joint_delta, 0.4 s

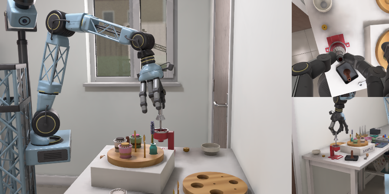R joints -4 8 -45 102 5 55 86, 559 -378 217, 21 -21 -96, -60 -80 4, 12, tips 0 -19 175, 30 95 176, 0 15 176, -30 96 176. Torso joints 303. Camera 222 -1555 417, 23 96 -14, 97 -23 -1

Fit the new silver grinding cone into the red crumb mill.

R503506502515506480495488t500511496i500501499m500485494r500500500
